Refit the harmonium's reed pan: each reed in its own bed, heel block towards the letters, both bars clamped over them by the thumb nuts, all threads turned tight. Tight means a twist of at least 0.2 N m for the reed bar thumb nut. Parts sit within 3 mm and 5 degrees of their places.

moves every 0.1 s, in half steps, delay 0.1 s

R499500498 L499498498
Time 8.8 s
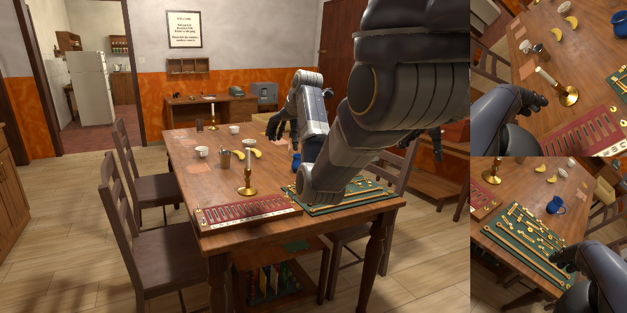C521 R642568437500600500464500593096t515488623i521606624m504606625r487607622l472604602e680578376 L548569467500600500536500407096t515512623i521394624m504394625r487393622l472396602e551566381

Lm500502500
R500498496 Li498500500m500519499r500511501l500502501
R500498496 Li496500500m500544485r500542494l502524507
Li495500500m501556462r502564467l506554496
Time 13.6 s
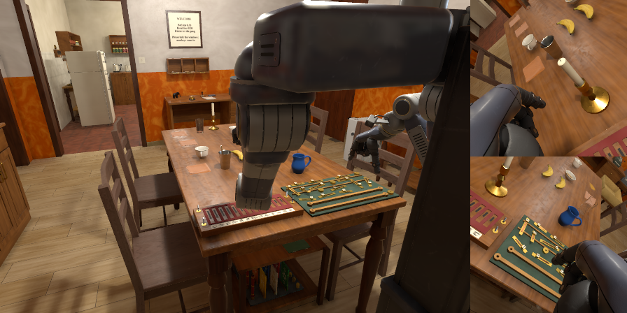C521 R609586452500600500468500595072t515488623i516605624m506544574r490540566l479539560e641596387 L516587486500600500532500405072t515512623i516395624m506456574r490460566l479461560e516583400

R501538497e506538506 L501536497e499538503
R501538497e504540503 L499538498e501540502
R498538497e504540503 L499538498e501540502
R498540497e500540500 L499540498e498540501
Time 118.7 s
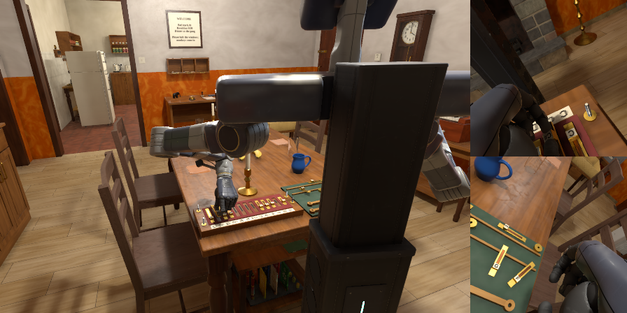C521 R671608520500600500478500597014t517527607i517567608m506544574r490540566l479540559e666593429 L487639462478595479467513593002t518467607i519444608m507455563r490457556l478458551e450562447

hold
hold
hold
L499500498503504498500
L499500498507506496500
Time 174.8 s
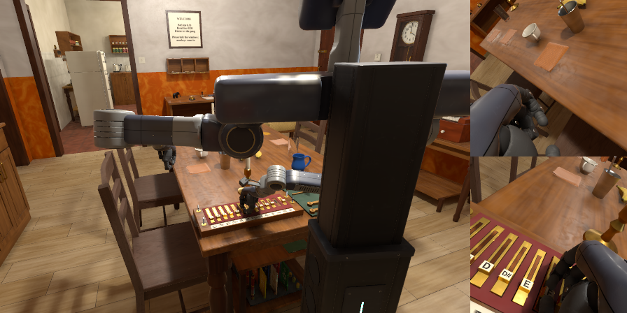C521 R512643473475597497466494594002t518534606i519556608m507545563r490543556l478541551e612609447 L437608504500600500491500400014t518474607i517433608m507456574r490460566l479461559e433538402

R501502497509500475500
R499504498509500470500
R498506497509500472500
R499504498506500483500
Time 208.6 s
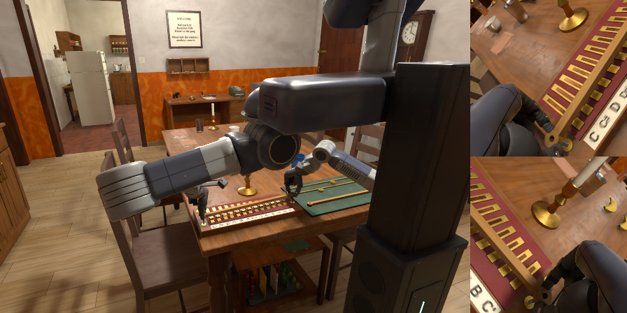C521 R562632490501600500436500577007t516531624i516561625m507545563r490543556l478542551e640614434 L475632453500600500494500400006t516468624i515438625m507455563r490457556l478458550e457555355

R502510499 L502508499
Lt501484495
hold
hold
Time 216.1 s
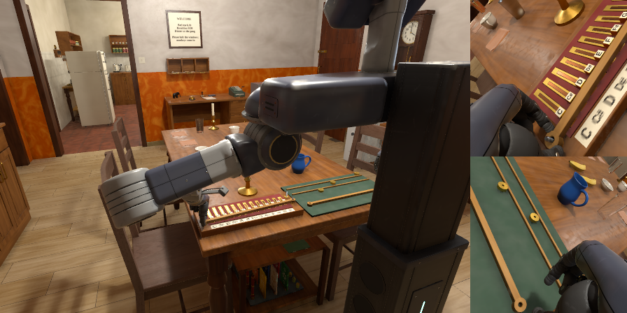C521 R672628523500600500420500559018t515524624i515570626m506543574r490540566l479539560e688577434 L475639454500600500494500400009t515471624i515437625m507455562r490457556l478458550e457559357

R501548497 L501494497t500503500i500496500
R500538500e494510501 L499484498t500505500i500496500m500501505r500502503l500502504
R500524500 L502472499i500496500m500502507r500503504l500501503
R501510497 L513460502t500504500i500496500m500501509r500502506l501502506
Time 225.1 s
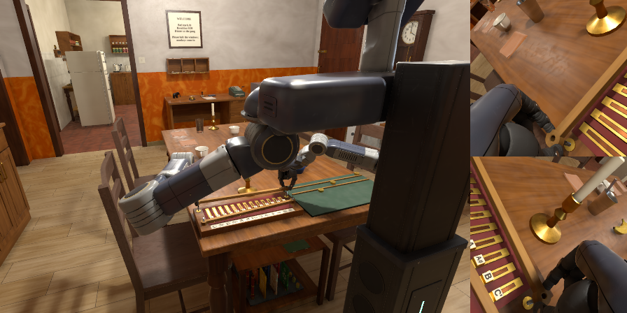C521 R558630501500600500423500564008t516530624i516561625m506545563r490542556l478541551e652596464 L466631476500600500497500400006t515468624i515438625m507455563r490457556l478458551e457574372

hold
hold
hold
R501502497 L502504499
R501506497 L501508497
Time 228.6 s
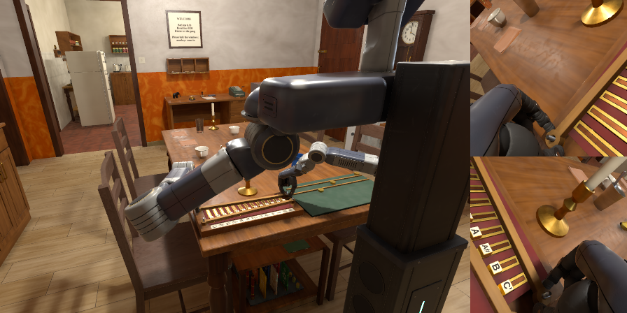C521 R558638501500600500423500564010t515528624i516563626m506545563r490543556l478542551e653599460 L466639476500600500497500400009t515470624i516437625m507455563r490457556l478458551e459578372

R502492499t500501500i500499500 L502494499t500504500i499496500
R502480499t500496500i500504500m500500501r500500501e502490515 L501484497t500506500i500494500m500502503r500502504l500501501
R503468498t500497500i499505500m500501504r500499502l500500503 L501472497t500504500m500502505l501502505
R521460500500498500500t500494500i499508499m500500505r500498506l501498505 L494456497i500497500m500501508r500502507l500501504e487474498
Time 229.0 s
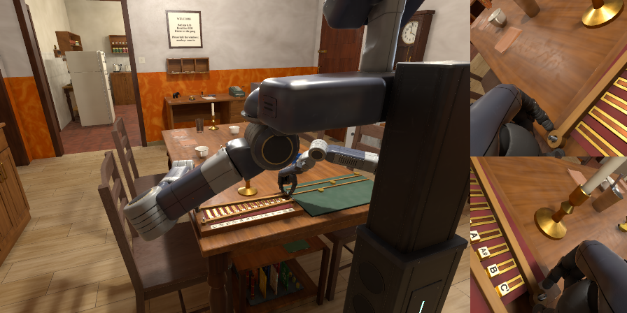C521 R558635501500600500423500564013t515527624i516565626m506545563r490543556l478542551e653598462 L466637476500600500498500400016t515475624i515432625m507456564r490458557l478459552e459578372

R543456503500492500500t500499500i500503500m500499508r500499504l501497506 L480442493500496500500r500500504l500501503e485466494
R577468507500486500500t500497500i500503500r500498506l500498503 L455436484500492500500m500499506r500500502l500500502e487464484
R608484509500482500500i500502500m500500502r500499505l500500502 L430438477500488500500m500500502r500500502e490464478
R622494510500478500500m500500502l500500502 L410440470500486500500m500500502l500500502e494466476
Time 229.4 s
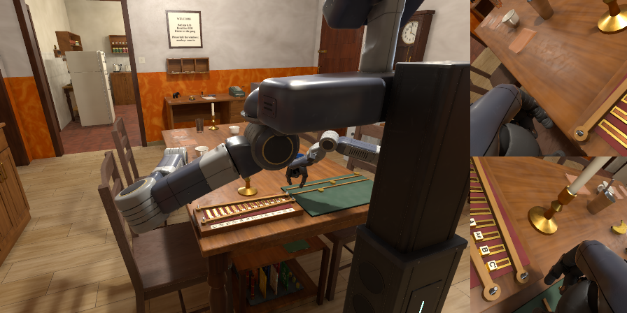C521 R574627503500600501418500557020t515522624i515571626m506544571r490540563l478540557e666592457 L456623473500600500503500400018t515476624i515430625m507456573r490459562l478460556e456569368

R629498510497476499500m500500502 L401444466500484500500m499500502r500500502e495468478
R633500513497476499500m500499503r500500501 L399448467500484500500r500500502l500500502e496472484
R631500514500476500500m500500502l500500501 L408452471500486500500e495474491
R630502512500476500500 L431464479500488500500l501500501
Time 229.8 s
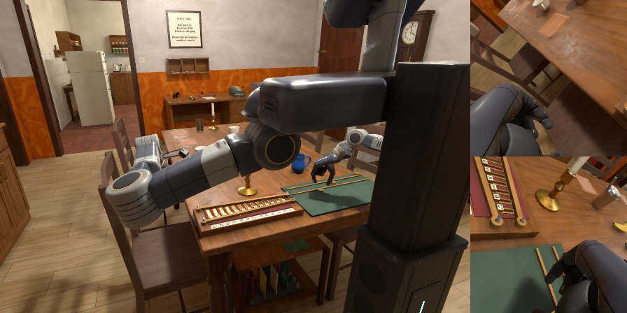C521 R603627506500600501409500540021t515522624i515572625m506543574r490540566l478539559e682583443 L434611466500600500515500401018t515476624i515430625m506457574r490459565l478460558e455562364

R632502511499476498500 L455476486500492500500r500501501
R633500513499476498500 L480488493l501501501
R632500511498474501500 L495496496
R630500512500474500500
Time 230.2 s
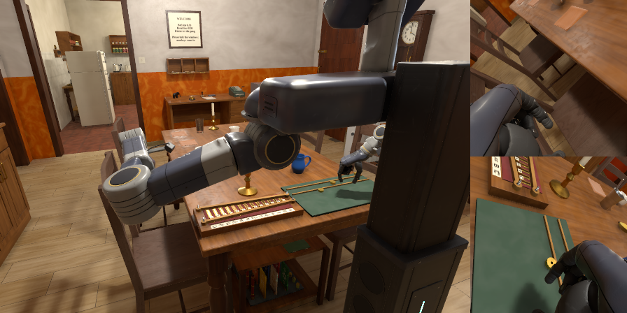C521 R629627508500600500403500525022t515521624i515572625m506544574r490540566l478540559e687579436 L428608464501600500518500402018t515476624i515430625m506457574r490460566l479461559e455561364

R630500512499476498500e512472509
R630500512499476498500e513466523
R628500511500476500500e509468532 L502500499
R618506510500478500500e503472537
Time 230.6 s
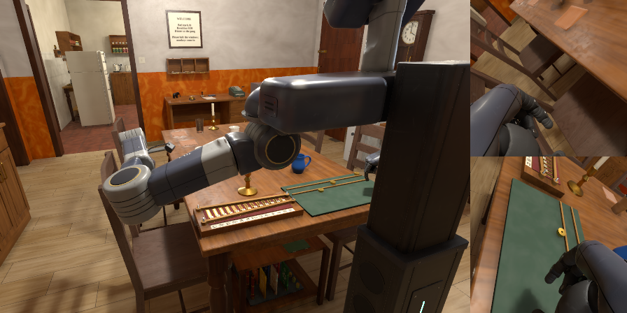C521 R662627511499600500400499504022t515521624i515572625m506544574r490540566l478540559e690572438 L428608464501600500518500402018t515476624i515430625m506457574r490460566l479461560e455561364

R603514509501480497500e497476543
R572530506501486497500e492490539
R540542503499492498500
R518540499
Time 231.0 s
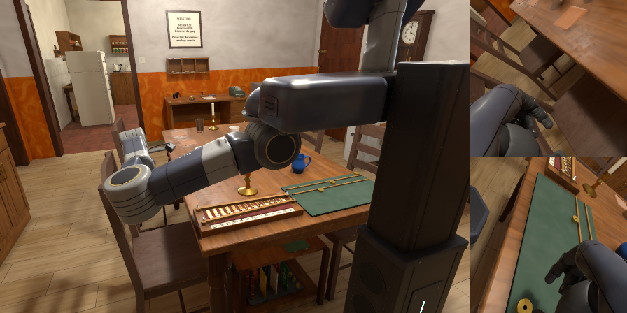C521 R678633513499600500400499494022t515521624i515572625m506544574r490540566l478540559e688570446 L428608464500600500518500402018t515476624i515430625m506457574r490460566l479461560e455561364

R503530498
R499516498
hold
hold
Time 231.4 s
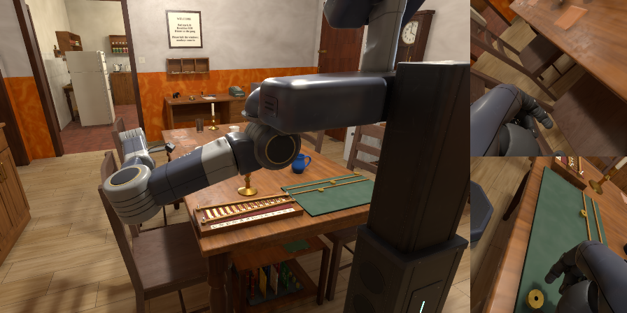C521 R679637513500600500400500493022t515521624i515572625m506544574r490540566l478540559e687572447 L428608464500600500518500402018t515476624i515430625m506457574r490460566l479461560e455561364

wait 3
L499500498
hold
hold
R497510499500492500500t500501500
R494522501500486500500t500505499i500495499m500500499r500500499l501500500
R497526502500490500500t500501500i500498500m499500500r500500501
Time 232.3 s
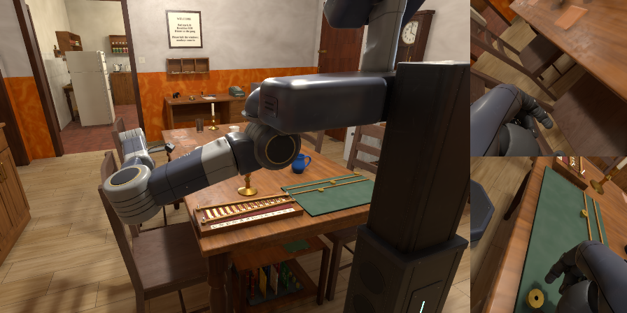C521 R678639513500600500401500489021t515522624i515572625m506544574r490540566l478540559e686572450 L428608464501600500518500402018t515476624i515430625m506457574r490460566l479461560e455561364

R497522499502494499500t500504500i500496500m500500499r500500499
R499516498t500498501i500502501m500500501r500500501
R499512498500500500500t500504499i500496499m501500500r500500499
Rt500502500i500497500m500500501r500500501l500499501
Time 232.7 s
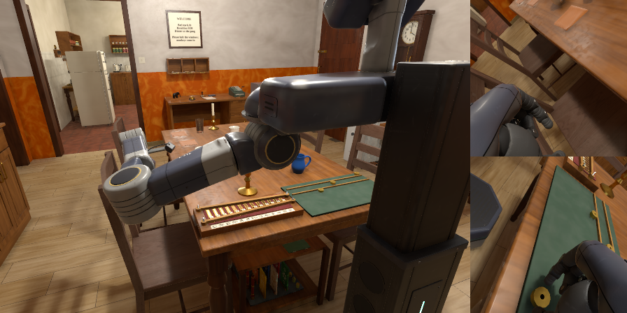C521 R678644514500600500401500485018t515524624i515570626m506543574r490540566l479540559e684574451 L428608464501600500518500402018t515476624i515430625m506457574r490460566l479461560e455561364

Rt500504500i500495500
hold
Rt500503500i500496500
Rt500499500i500495500
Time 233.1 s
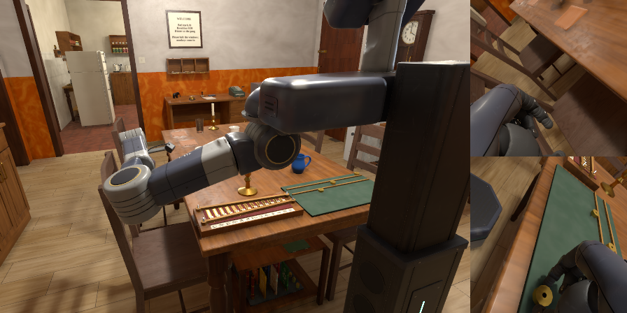C521 R678644514500600500401500486013t515527624i515566626m506543574r490540566l479539560e684574451 L428608464501600500518500402018t515476624i515430625m506457574r490460566l479461560e455561364

Rt500501499i500497499
Rt501507498i501493498m500500498r500500498l500501498
R502500499t501514496i501489496m500500497r500500497l501500497
Rt502516496i502488496
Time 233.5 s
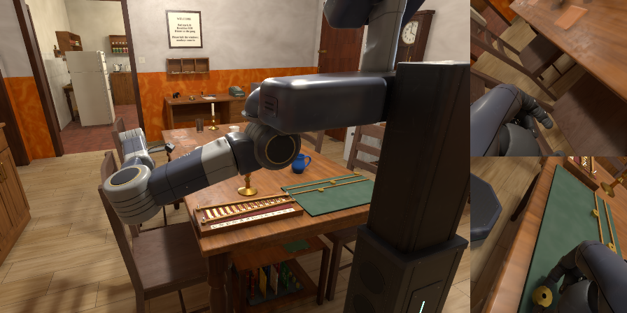C521 R678644514500600500401500486011t515528624i515564625m506544573r490540565l479539558e684574451 L428608464501600500518500402018t515476624i515430625m506457574r490460566l479461560e455561364

Rm500500497r500500497l501500497
R499494498t501514497m500500497r500500497
R499486498t501513497m500500497l500500497
R501472497m500500497r500500497l500500498
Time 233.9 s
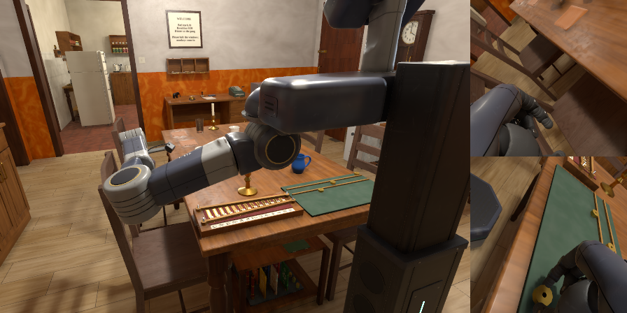C521 R678643514500600500401500486010t515529624i516564625m506544569r491540561l479539555e684574451 L428608464501600500518500402018t515476624i515430625m506457574r490460566l479461560e455561364

R501458497e514480492
R493444495i501487496m500500497r500500497l500501498e518474488
R482436492
R453448485m500500497r499501498l500501498
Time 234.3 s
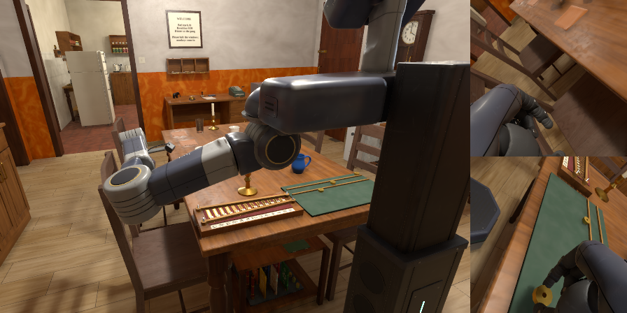C521 R676632513500600500401500486010t515529624i515564625m506544566r491540558l479540553e688569447 L428608464500600500518500402018t515476624i515430625m506457574r490460566l479461560e455561364

R423466477
R398484470500502500500e505518463
R384494464m500501498r500501499l500501499e499522466
R375498460e495526475
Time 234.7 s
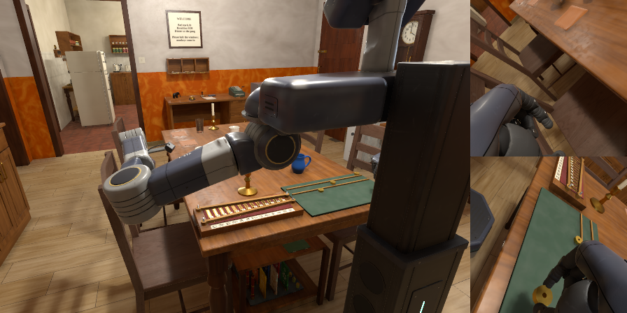C521 R655627507501600500401501486010t515529624i515564625m507544564r490541557l479541552e689573439 L428608464501600500518500402018t515476624i515430625m506457574r490460566l479461560e455561364

R375498460499502503500e492526486
R376500462r500501499e488526495
R376500462e485524506
R376498462501502502500e482522517
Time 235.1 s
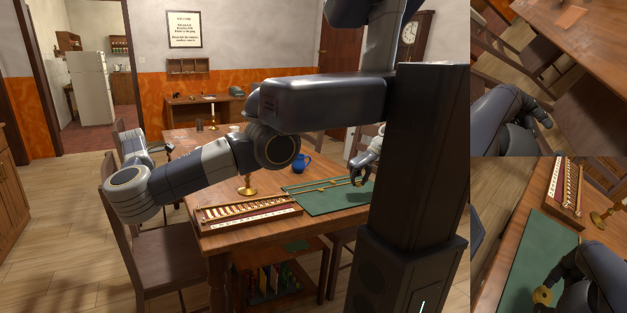C521 R626627498501600500401501487010t515529624i515564625m507545563r490542556l478541551e687578438 L428608464501600500518500402018t515476624i515430625m506457574r490460566l479461560e455561364

R377498463e481522527
R378500462e474522540
R377500461e467520548
R376498462500502500500e459520557
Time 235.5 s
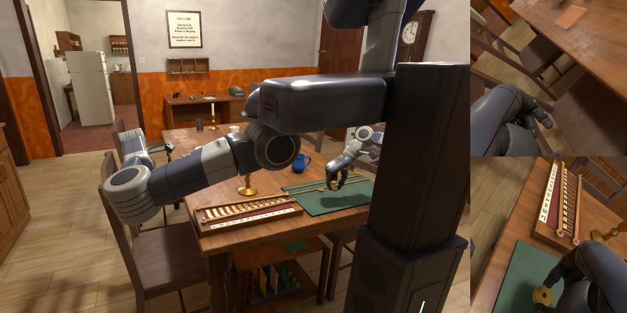C521 R598627490501600500401501488010t515529624i515564625m507545562r490542556l478541551e681582447 L428608464501600500518500402018t515476624i515430625m506457574r490460566l479461560e455561364

R377498461e449522565
R378498462501502502500e439522568
R377498463e427520570
R377498463501502502500e415518570
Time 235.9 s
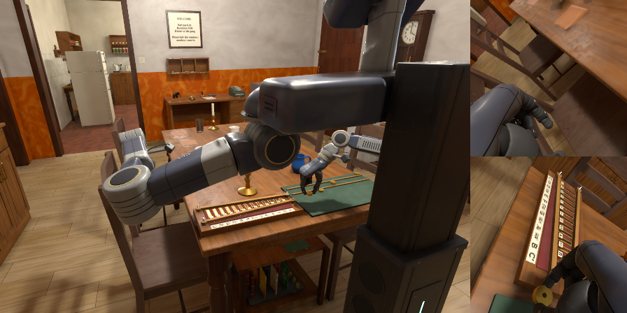C521 R570627482501600500401501489010t515529624i515564625m507545562r490542556l478541551e667587462 L428608464501600500518500402018t515476624i515430625m506457574r490460566l479461560e455561364

R378500462e404516565
R378500462501502502500e395514558
R377500463e387508552
R378498465501502502500e380500544
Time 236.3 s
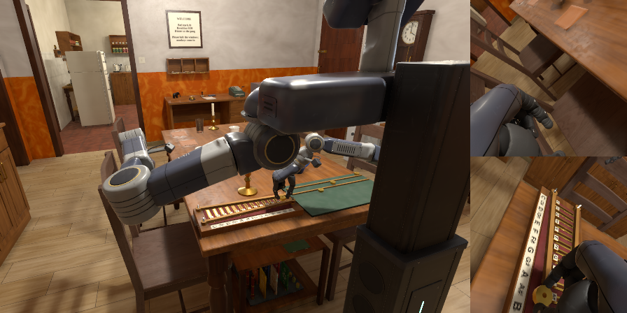C521 R542627473501600500401501490010t515529624i515564625m507545562r490542556l478541551e644589476 L428608464501600500518500402018t515476624i515430625m506457574r490460566l479461560e455561364

R379498464e379494533
R378500465501502502500e376488523
R378500465501504502500e374482513
R378498465e375476501
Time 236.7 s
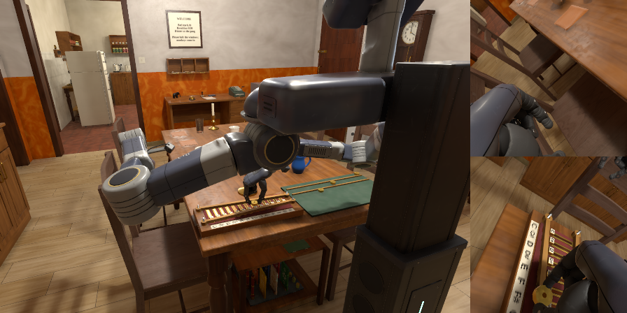C521 R514627465501600500400501491010t515529624i515564625m507545562r490542556l478541551e616586482 L428608464501600500518500402018t515476624i515430625m506457574r490460566l479461560e455561364

R378498465e377472488
R379498467501502502500e377468477
R380498469e382466465
R396502473e399470458
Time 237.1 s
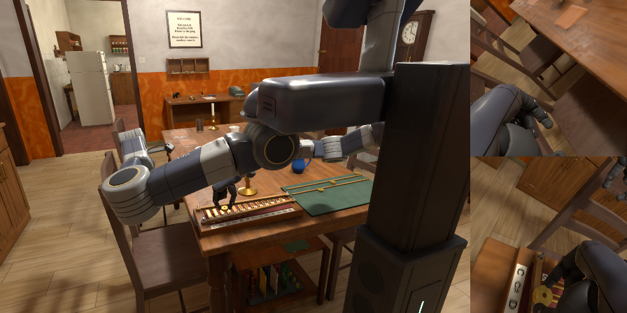C521 R490628457501600499400501492010t515529624i515564625m507545562r490542556l478541551e595581479 L428608464501600500518500402018t515476624i515430625m506457574r490460566l479461560e455561364

R419506479
R453508490502502503500t500513496r500501500
R480508497
R496504505501502502500
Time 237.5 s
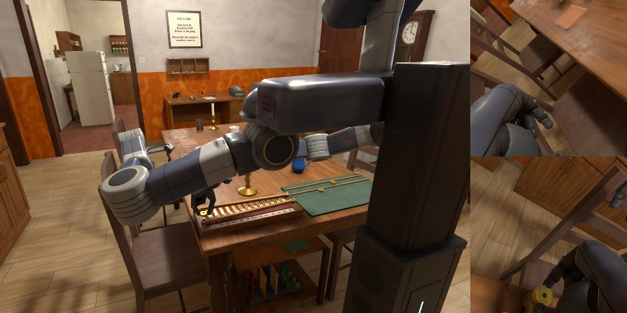C521 R474630453500600500400500493010t515529624i515564625m507545562r490543556l478541551e577577470 L428608464501600500518500402018t515476624i515430625m506457574r490460566l479461560e455561364

R502500503
hold
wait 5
R504500500
R504504500
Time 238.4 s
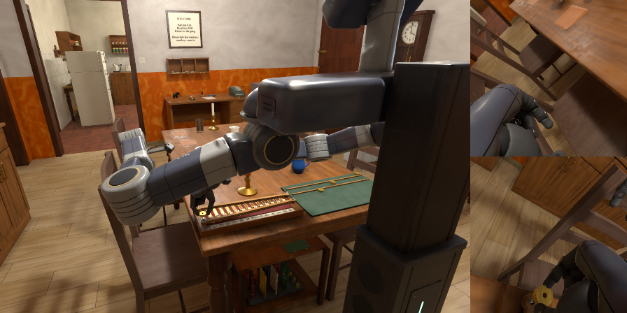C521 R474630453500600500400500493010t514529624i515564625m507545562r490543556l478541551e577577470 L428608464501600500518500402018t515476624i515430625m506457574r490460566l479461560e455561364

R504506500
R504508500
R502508499
R502506499
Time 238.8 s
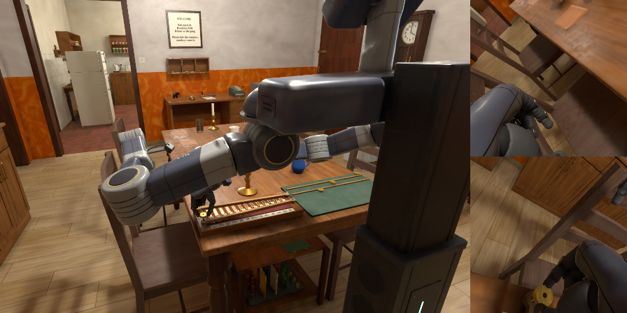C521 R474632454500600500400500493010t514529624i515564625m507545562r490543556l478541551e577578469 L428608464501600500518500402018t515476624i515430625m506457574r490460566l479461560e455561364

R503506498
R503508498
R502506499
R502504499
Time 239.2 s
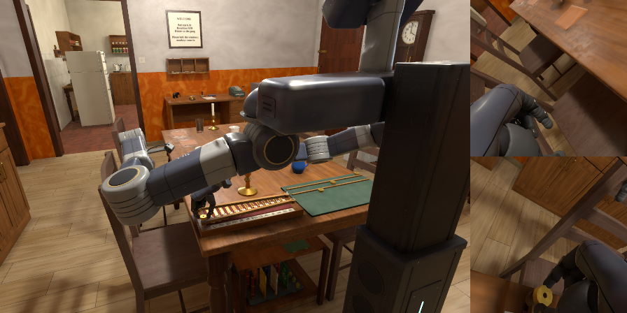C521 R474634454500600500400500493010t514529624i515564625m507545562r490543556l478541551e577578469 L428608464501600500518500402018t515476624i515430625m506457574r490460566l479461560e455561364

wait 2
Rt501510498i502491498 L502498499
R503498501t500503499i500497499
Rt500499500i500501500
R503496501t500498500i500502500
R503494501t500497500i500503500
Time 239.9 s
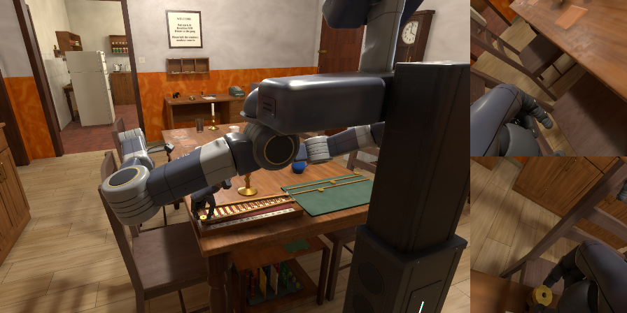C521 R474634453500600500400500493013t515527624i515565625m507545562r490543556l478541551e577578469 L428608464501600500518500402018t515476624i515430625m506457574r490460566l479461560e455561364

R503492498t499500500i500500499
R506482499t500497500i500503500
R514472504t500496500i500504500m500499505r500499502l500500503
R535470517500498500500m500499506r500498506l500499503
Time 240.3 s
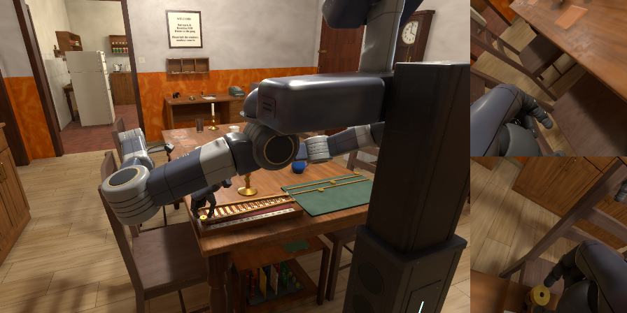C521 R475632454500600500400500493015t514526624i515567625m507545562r490543556l478541551e578578469 L428608464501600500518500402018t515476624i515430625m506457574r490460566l479461560e455561364

R562474534500496500500i500503500m500501507r500499504l501498506e555504541
R589486549500496500500m500500506r500499503l500499504e583514546
R608496559500494500500m500500505r500500502l500500503e600524540
R616498564499494498500m500500502l500500502e609526531
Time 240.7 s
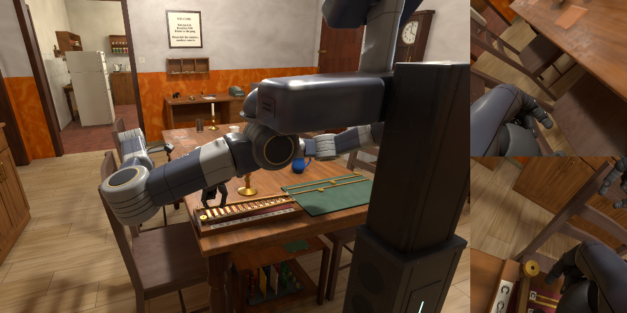C521 R490627463500600501400500491021t514522624i515571625m507544571r490541561l478540557e597581480 L428608464501600500518500402018t515476624i515430625m506457574r490460566l479461560e455561364

R616500564499494498500m500500502r500500502e607522520
R616500564499494498500r500500502e607518511
R616500564499494498500l500500501e604514502
R614500565499494498500r500500502e600512495
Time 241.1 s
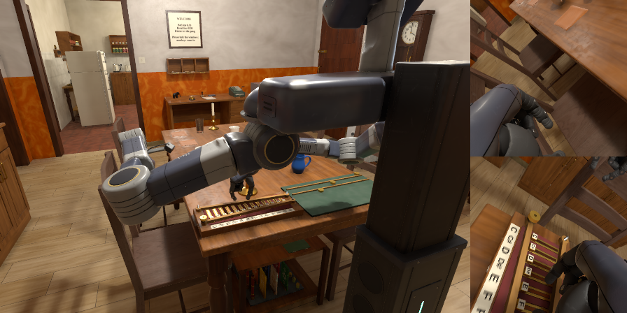C521 R512627476500600501401500487021t514522624i515572625m507544573r490541563l478540558e615585483 L428608464501600500518500402018t515476624i515430625m506457574r490460566l479461560e455561364

R616500564499492498500e594508489
R617500566499492498500e589504483
R617500566499494498500r500499501l501499501e580500479
R617500566499494498500e572498478
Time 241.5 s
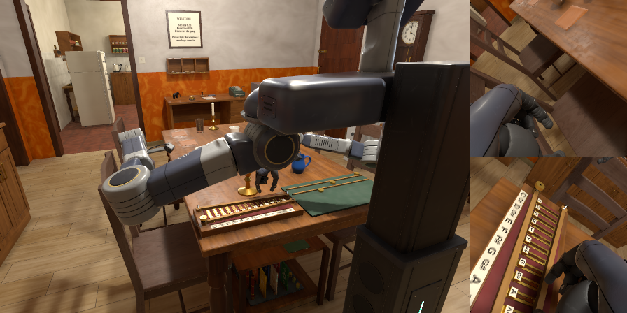C521 R541627493500600501402500482021t514522624i515572625m507544574r490541565l478540559e642587478 L428608464501600500518500402018t515476624i515430625m506457574r490460566l479461560e455561364

R617500566499494498500e563496478
R615500566499494498500e556492481
R615500566500494500500e549486484
R615500566500494500500e542484488
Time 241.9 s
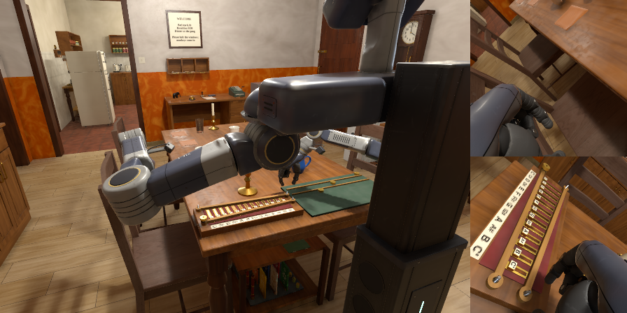C521 R566627507500600500403500478021t514522624i515572625m507544574r490540566l479539560e655586473 L428608464501600500518500402018t515476624i515430625m506457574r490460566l479461560e455561364

R615500566499494498500e533480493
R614500565499494498500e527478499
R614498565500494500500e521474504
R614500565500494500500e513470511
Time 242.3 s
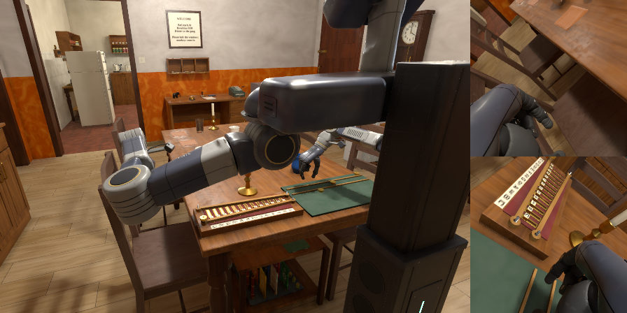C521 R588627521500600500404500474021t514522624i515572625m507544574r490540566l479539560e661583472 L428608464501600500518500402018t515476624i515430625m506457574r490460566l479461560e455561364

R613500563499494498500e505466518
R603506557501494497500e498466524
R590512551502496499500e490470526
R562528534e484482525
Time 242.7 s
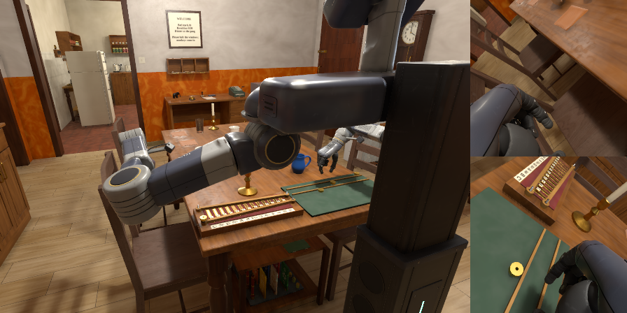C521 R615628536500600500405500469021t514522624i515572625m507544574r490540566l479539560e662575477 L428608464501600500518500402018t515476624i515430625m506457574r490460566l479461560e455561364

R533542518501498497500
R516540507
R504528500
R501514497
